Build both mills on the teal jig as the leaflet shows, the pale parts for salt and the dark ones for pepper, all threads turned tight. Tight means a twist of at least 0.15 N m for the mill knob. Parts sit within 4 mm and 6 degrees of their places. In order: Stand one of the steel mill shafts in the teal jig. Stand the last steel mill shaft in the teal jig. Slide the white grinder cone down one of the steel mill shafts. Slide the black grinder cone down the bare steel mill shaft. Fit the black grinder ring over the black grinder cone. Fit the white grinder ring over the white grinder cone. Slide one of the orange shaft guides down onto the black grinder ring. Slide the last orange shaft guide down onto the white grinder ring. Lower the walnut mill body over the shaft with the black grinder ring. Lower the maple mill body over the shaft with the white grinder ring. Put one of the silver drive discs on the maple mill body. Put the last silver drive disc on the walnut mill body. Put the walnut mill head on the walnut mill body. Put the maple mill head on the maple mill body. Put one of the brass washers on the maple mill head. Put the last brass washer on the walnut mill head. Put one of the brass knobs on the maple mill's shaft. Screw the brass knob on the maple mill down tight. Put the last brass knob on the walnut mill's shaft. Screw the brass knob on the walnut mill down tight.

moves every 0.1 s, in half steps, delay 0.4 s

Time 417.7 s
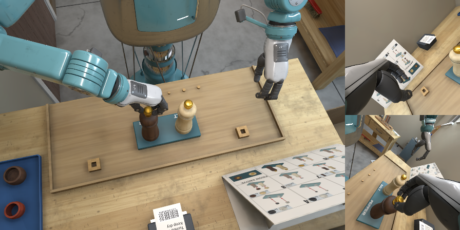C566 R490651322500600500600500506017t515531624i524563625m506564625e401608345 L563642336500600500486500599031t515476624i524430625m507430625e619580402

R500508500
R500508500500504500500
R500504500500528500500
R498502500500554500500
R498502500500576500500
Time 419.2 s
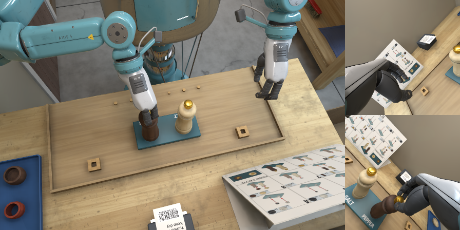C566 R490653322500600500515500401017t515531624i523563625m505564625e413611340 L563642336500600500486500599031t515476624i524430625m507430625e619580402

R500502502501610502500e588424494
R500502502500586502500e562448500
R500500500500542500500
R500502500500512500500
hold
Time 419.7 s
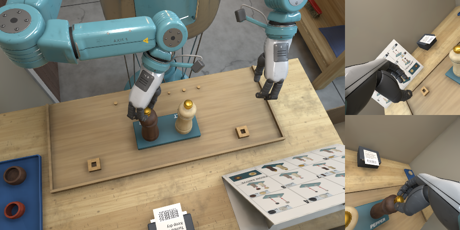C566 R490653322500600500424500435017t515531624i523563625m505564625e438595334 L563642336500600500486500599031t515476624i524430625m507430625e619580402

R500502500
Rt502511497i499494498m500494498
R502500500t501504499i500498499m500498499e502494500
R504500501500496498500t500499500i500501500m500501500e501482502
R502500500500490500500t500499500i500502500m500501500e499472504
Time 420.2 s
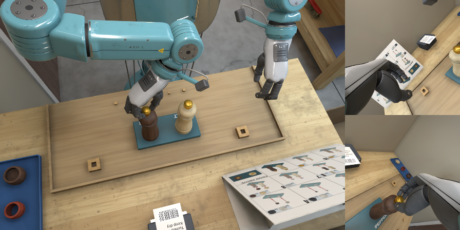C566 R489653322499600500413499452017t515531624i523563625m505564625e442593334 L563642336500600500486500599031t515476624i524430625m507430625e619580402

R502500500500476500500t500499500i500502500m500502500e491468504
R500502500500442500500t500498500i500502500m500502500
R498502500500408500500t500497500i500503500m500503500e441474505
R498500500500392500500t500498500i500502500m500501500
R498498500500390500500t500498500m500501500
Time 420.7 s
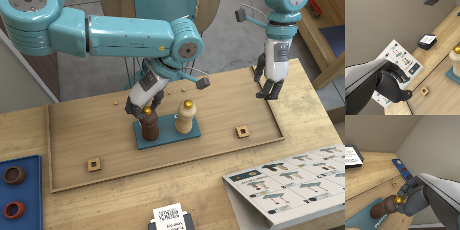C566 R490653322500600500417500444021t515529624i524565625m505566625e442588335 L563642336500600500486500599031t515476624i524430625m507430625e619579402

R498498500502390500500i500501500e396492521
R498500500502388500500t501498500m501501500
R500500500500388498500e397502537
R498500500500392498500
R499498498500402498500
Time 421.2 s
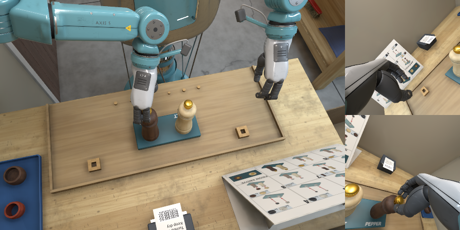C566 R490653322499600500496500400027t514526624i524567625m506568625e421583338 L563642336500600500486500599031t515476624i524430625m507430625e619580402

R499500498502414500500
R500500498502422500500e480490514
R501500496500426498500
R501498494499430498500
R501500496500432500500e498550491
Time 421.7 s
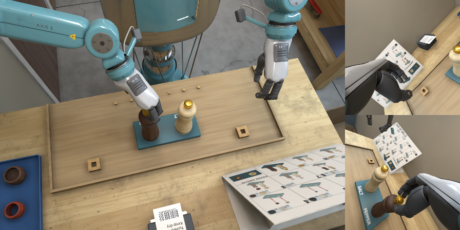C566 R489653322499600500578501438029t515525624i524568625m506569625e401584346 L563642336500600500486500599031t515476624i524430625m507430625e619580402

R500500498500424500500e504578484
R500502500500412500500e522578478
R502500500500402500500
R502500500500394500500
R502500500500390500500
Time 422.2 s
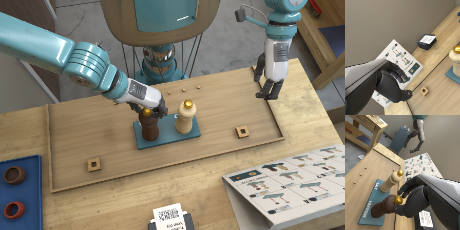C566 R489653322500600500600500499029t515525624i524568625m506569625e400592345 L563642336500600500486500599031t515476624i524430625m507430625e619580402

R502500500500388500500e600506468
R502500500500412500500
R502500500500456502500
R500502500498488501500
R498500500
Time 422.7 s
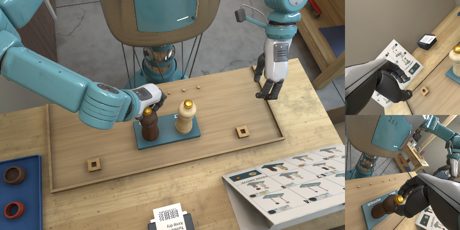C566 R490653322500600501558499581029t515525624i524568625m507569625e419601337 L563642336500600500486500599031t515476624i524430625m507430625e619580402

hold
hold
R498502500t500504500i500497500m500496500
R496502499500500502500
Rt500504500m500496500
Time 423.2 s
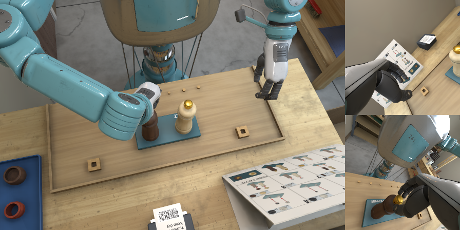C566 R490653322500600500541500591029t515525624i524568625m507569625e424601336 L563642336500600500486500599031t515476624i524430625m507430625e619580402

Rt500503500i500497500m500496500
Rt500503500i500497500m500496500
R500500500500504500500t500498500i500497500m500501500
R500500500500528500500t500502499i500501500m500499499
R498500500500556500500t501509497i499498499m500496498
R496500501500582500500t501516496i499495499m499493498e423492523
R498500501500600500500t501512497
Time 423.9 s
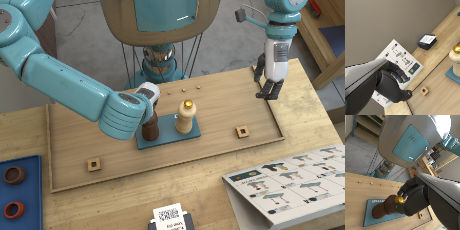C566 R489653322499600500542500591021t515528624i524564625m507564625e424601336 L563642336500600500486500599031t515476624i524430625m507430625e619580402

R498500501499608498500t501511497i499494498
R498500500499606498500t502513496i499493497m500492497e425472538
R498500500500596498500i499493498
R500500502500584500500t502514496m500492497
R500500502500578500500
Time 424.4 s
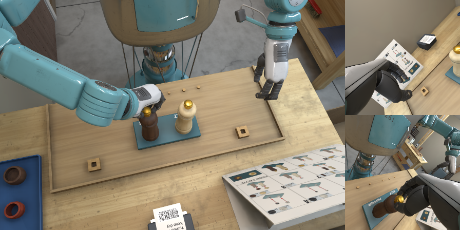C566 R489653322499600500589501546017t515531623i524564625m506563625e405599342 L563642336500600500486500599031t515476624i524430625m507430625e619580402

R500500502500580500500e490504506
R500500502502582499500
R500500500500588498500
R502500499500596500500
R502500499500604500500
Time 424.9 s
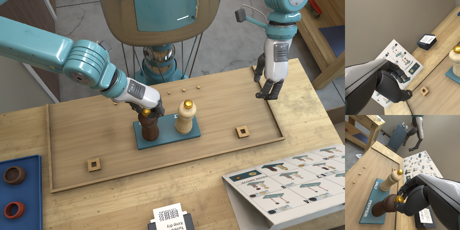C566 R489653322499600500594501467017t515531624i524563625m506563625e397594347 L563642336500600500486500599031t515476624i524430625m507430625e619580402

R502500500498610500500
R502500500498612500500e602504459
R502500500500612500500e613492465
R502500500501612502500e613462475
R502500500501612502500e614438488
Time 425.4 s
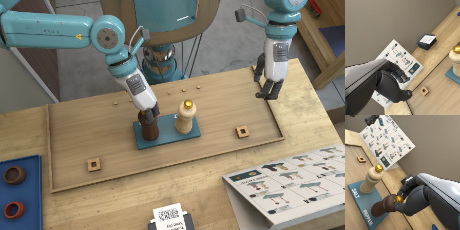C566 R489653322500600501536501407017t515531624i524563625m506563625e409596340 L563642336500600500486500599031t515476624i524430625m507430625e619580402

R502500500500608502500e603432500
R500500500500592502500e583438507
R500498500500566500500e559454512
R500498500500534500500
hold
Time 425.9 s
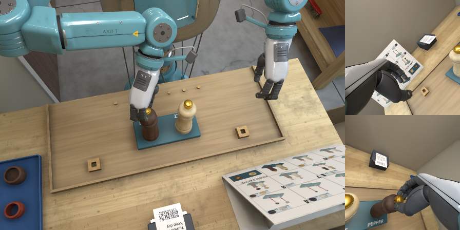C566 R489653322501600500439501420017t515531624i524563625m506563625e437586335 L563642336500600500486500599031t515476624i524430625m507430625e619580402

R500500500500502500500
Rt503514496
Rt503512497i499494498m500493497
Rt502508498i499496499m500495498
R500498500500498500500t500502500i500499500m500499500e505490503
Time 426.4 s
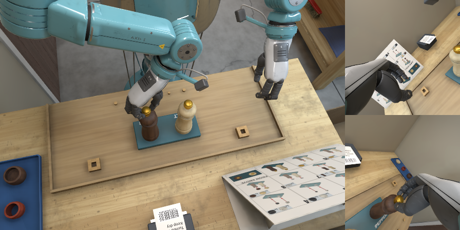C566 R489653322500600500413500451017t515531624i524563625m506563625e444580337 L563642336500600500486500599031t515476624i524430625m507430625e619579402

R500498500500494500500t499500500i500501500m500501500e504476507
R500498500500488500500t499499500i500501500m500502500e502472509
R500500500500472500500t500498500i500502500m500502500
R498500500500436500500i500502500m500502500
R496500499500406500500t500497500i500503500m500503500
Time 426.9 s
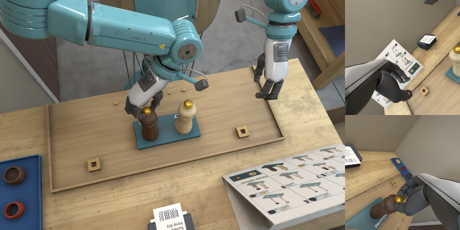C566 R489653322500600500413500450019t515530624i524564625m506563625e445578337 L563642336500600500486500599031t515476624i524430625m507430625e619580402

R498500501500392500500i500502500
R500500500500390500500m500502500
R500500500500390500500i500501500
R498500500500388500500t500499500m500501500e391504525
R498500500500388500500
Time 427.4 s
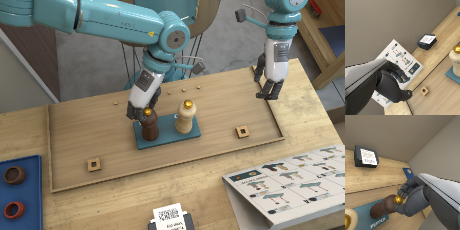C566 R489653322500600500451500413025t515527624i524567625m506567625e433574339 L563642336500600500486500599031t515476624i524430625m507430625e619580402

R498500500500394500500
R499500498502410499500e444498528
R499500496502424499500
R500498498500430500500
R500498498500436500500
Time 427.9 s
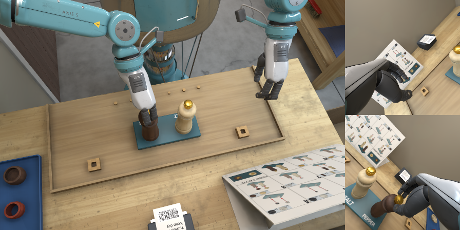C566 R489653323499600500549500413028t515525624i524568625m506569625e408576345 L563642336500600500486500599031t515476624i524430625m507430625e619580402

R501498496500442500500e488522497
R501500496498444500500e478560491
R500502500500442500500e479580487
R500502500500428500500e498586481
R500500500500414500500e518582476
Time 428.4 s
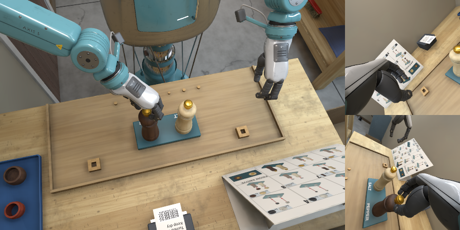C566 R489653322499600500593501462028t515525624i524568625m506569625e403574348 L563642336500600500486500599031t515476624i524430625m507430625e619580402

R500500500500402500500
R502500499500394500500
R502500499500390500500e589520464
R502500500500388500500
R502500500500416500500
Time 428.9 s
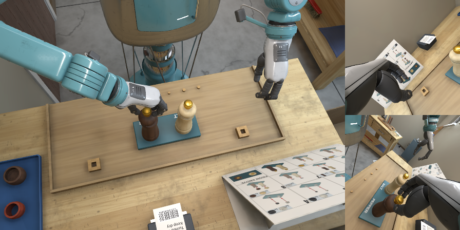C566 R489653322499600500596501526028t515525624i524568625m506569625e405595342 L563642336500600500486500599031t515476624i524430625m507430625e619580402

R502500500500460502500
hold
R498500500
hold
hold
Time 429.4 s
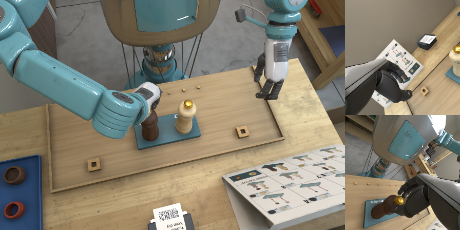C566 R490653322500600501543499590028t515525624i524568625m506569625e424599336 L563642336500600500486500599031t515476624i524430625m507430625e619580402

Rt501503500i500497500m500496500
R500502498t501504500i500495500m500495500
Rt500504500i500495500m500495500
Rt500504500i500495500m500494500
Rt500499500i500495500m500494500
R498500500500504498500t500503499i499498499m500498499
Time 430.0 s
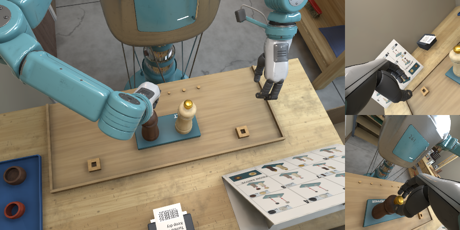C566 R489653322499600500541500591026t515527624i524567625m506567626e425598336 L563642336500600500486500599031t515476624i524430625m507430625e619580402

R498500500500528500500t501510497i499497498m500497497e474492506
R498500500500556500500t502518495i499495498m500495497
R498500500498582500500t502517495i499494498m500494497
R498500501498602500500i499493498m499492497e410484532
R498500501500610500500i499492498
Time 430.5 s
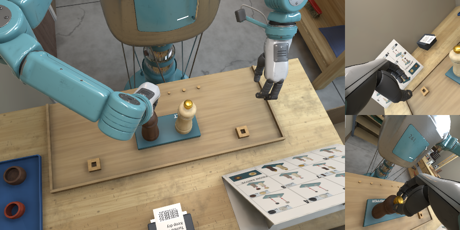C566 R489653321500600500545500589019t515527624i524562625m506562626e422598336 L563642336500600500486500599031t515476624i524430625m507430625e619580402

R500500500500608498500e434458536
R500500500500594498500
R498500501500580498500
R500500502500572500500
R500500502500570500500
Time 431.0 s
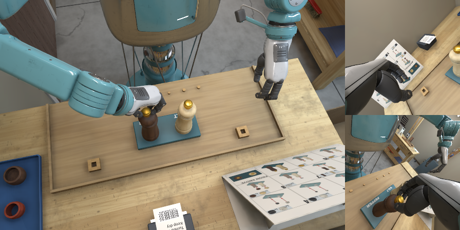C566 R489653321499600500596501527017t515531624i524562625m506562625e403592344 L563642336500600500486500599031t515476624i524430625m507430625e619580402

R501500502500570500500e494510499
R500500500500570500500e498540493 Le502504500
R500500498500582500500e514548483
R500500498500598500500
R502500500498608500500
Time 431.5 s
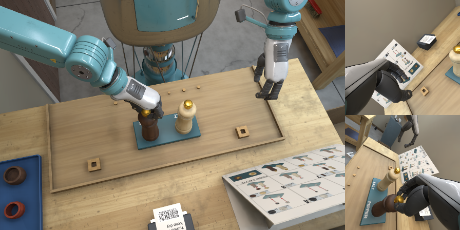C566 R489653322499600500590501457017t514530624i524562625m506562625e399586347 L563642336500600500486500599031t515476624i524430625m507430625e619580402

R502500500498612500500
R502500500500614500500e610488462
R500500500500614502500e616480470
R500500500500612502500e615468482
R502500500501612502500t504515496e608446495
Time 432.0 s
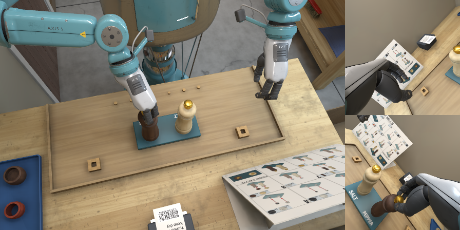C566 R489653322500600501528500404017t514531624i524562625m506562625e412593340 L563642336500600500486500599031t515476624i524430625m507430625e619580402

R502500500501600502500e597436507 Le500500500
R500500500500582502500e575444514
R500500500498554500500e547466511
R500500500500524500500
hold
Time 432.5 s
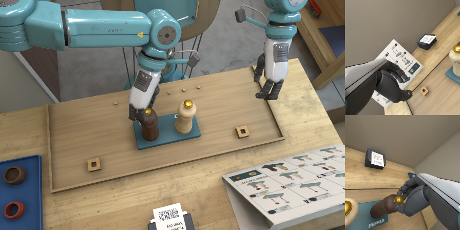C566 R489653322501600501433501426017t515531624i525562625m506562625e439582336 L563642336500600500486500599031t515476624i524430625m507430625e619580402

hold
Rt502514496
R500498498t501507498i499496499m500497499
R500498498500496500500t500499500i500501500m500501500
R500498500500490500500
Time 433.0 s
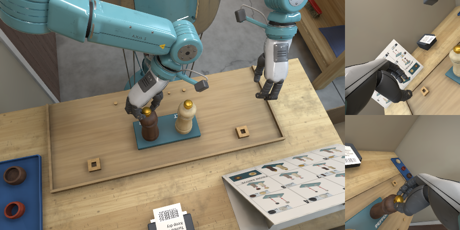C566 R489653322500600500413500451017t516531624i525562625m506562625e445578337 L563642336500600500486500599031t515476624i524430625m507430625e619580402

R500500500500478500500t500499500i500502500m500502500
R498500500500444500500t500498500i500502500m500502500
R498500500500410500500t500497500i500503500m500503500e445478505
R498500501500392500500t500496500i500503500m500503500
R498500501500390500500t500498500i500503500m500503500e408480513
R498500500500390500500
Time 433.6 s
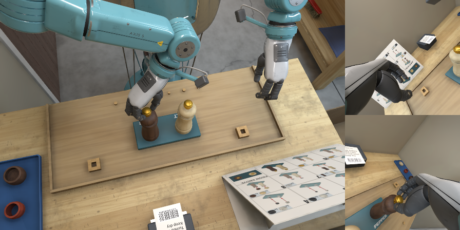C566 R489653322500600501425500434022t516528624i525565626m506564625e442577338 L563642336500600500486500599031t515476624i524430625m507430625e619580402

R500500500500390500500i499501500e392500523
R500500500500388498500
R498500500500392498500m501501500e408506533
R499500498500406500500
R500500498500422500500e475480521
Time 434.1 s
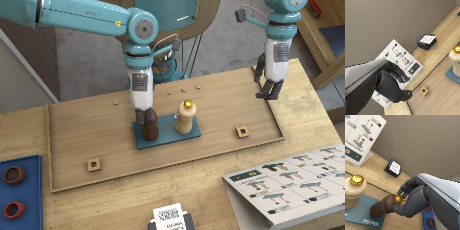C566 R489653322499600500516500401028t515525624i525569626m506568625e419574342 L563642336500600500486500599031t515476624i524430625m507430625e620580402

R500500498502430500500
R500498498500438500500
R501498496500446498500e494506501
R501500496500450500500e480548491
R500500498500450500500
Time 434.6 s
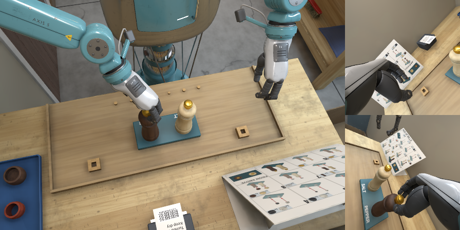C566 R489653322499600501584501445029t515525624i524569626m507569625e406571348 L563642336500600500486500599031t515476624i524430625m507430625e619580402

R500500500500442500500e479584485
R502500500500426500500e493602480
R498502500500412500500
R498502500500400500500
R502498500500392500500
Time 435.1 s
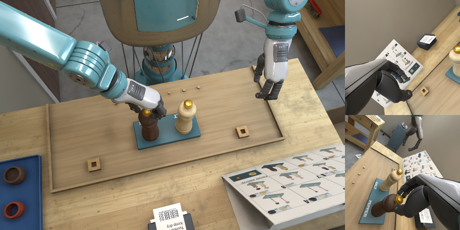C566 R489653322499600500600501491029t515525624i524569626m507569625e402582346 L563642336500600500486500599031t515476624i524430625m507430625e619580402

R504500501500388500500e593518465
R504500501500392500500
R502500500500428500500
hold
hold
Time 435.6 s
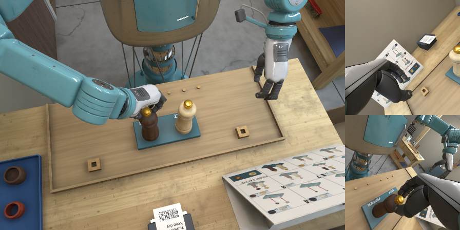C566 R489653321500600500568500573029t515525624i524569626m507569625e416596338 L563642336500600500486500599031t515476624i524430625m507430625e619580402

hold
Rt500501501i500497500m500497500
R500502498t500504501i500494500m500495500
Rt500504500m500495500
R498500500t500506500i500494500m500495500
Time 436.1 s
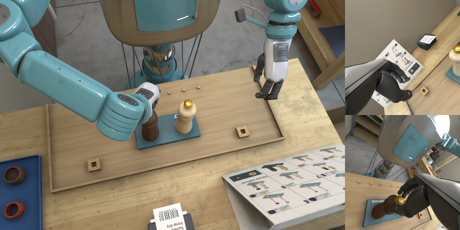C566 R489653322500600500542500591029t515525624i524569626m507569625e424597336 L563642336500600500486500599031t515476624i524430625m507430625e619580402

Rt500506500i500494500m500495500
R500500500498504500500t500503499i500498499m500498499
R500500500498526500500t500509497i499496498m499496498
R498500500500554500500t501516495i498493497m499494497e450490513
R498500500500584500500t502518494i498492497m499493497
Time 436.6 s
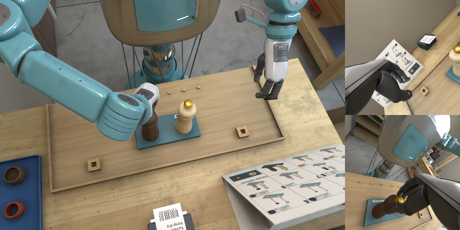C566 R489653321500600500542500591019t515529625i524562626m507563626e424597336 L563642336500600500486500599031t515476624i524430625m507430625e619580402

R498500500500602500500i499491498m500492497
R498500500500608500500e422474535
R498500500500606500500i499491497
R500500500500592498500i498491497e456448529
R500500502500578498500
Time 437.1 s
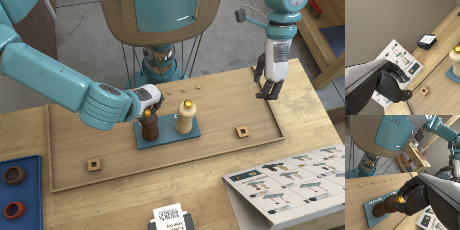C566 R489653321499600499584501554017t514531624i524562625m506563625e410595340 L563642336500600500486500599031t515476624i524430625m507430625e619580402

R500500502500570500500
R500500502500568500500e492484508
R500500502500568500500e492520500
R498500500500570500500e495536495 Le500498500
R500500498500578500500
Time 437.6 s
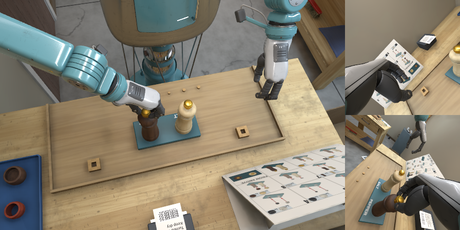C566 R489653321499600500597501477017t514530624i524561625m507563625e400583347 L563642336500600500486500599031t515476624i524430625m507430625e620581402

R500500498500590500500
R502500500498600500500t504517495m499492497
R502500500498606500500
R502500500500610500500e598496462
R502500500500612500500
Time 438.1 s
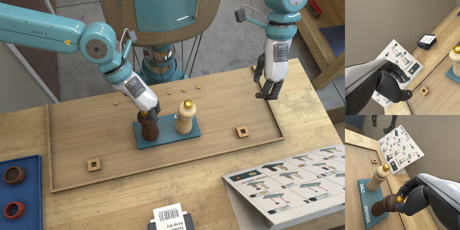C566 R489653322499600501560502420017t514530624i524561625m507563625e402588345 L563642336500600500486500599031t515476624i524430625m507430625e619580402

R502500500500612502500e606492476
R502500500501612502500e610468489
R502500500500608502500e602444504 Le500500500
R502500500500590502500e580452509 Le500502500
R500500500500566500500e551466510
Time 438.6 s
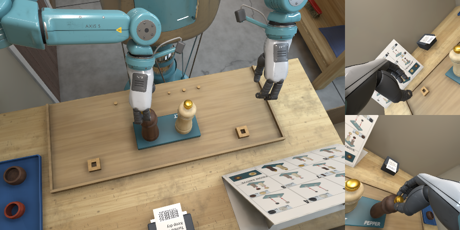C566 R489653322501600501466501406017t515530624i524561625m506562625e427588336 L563642336500600500486500599031t515476624i524430625m507430625e619580402

R498500500500534500500
hold
hold
R502500500500500500500
hold
